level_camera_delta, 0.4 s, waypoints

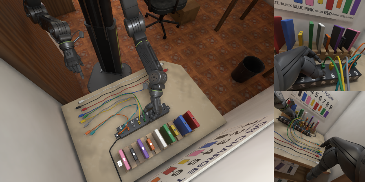R -265 618 401, 21 96 -21, 25 -26 -93, 60, tips 13 -11 103, 13 88 104, 5 36 63, -9 33 56, -18 33 50. L 51 696 186, -60 66 -46, -61 -1 79, 14, tips 12 -21 104, 13 -58 106, 5 -37 61, -8 -35 54, -18 -33 48. Base. Camera 759, 1 90 43, 100 -1 0

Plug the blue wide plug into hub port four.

R500500500500500500501t500500500i500501500m501500500r500500500l500500500 L518472528512500485498t500499500i500501500m500500501r500501501l501500502 B500500500
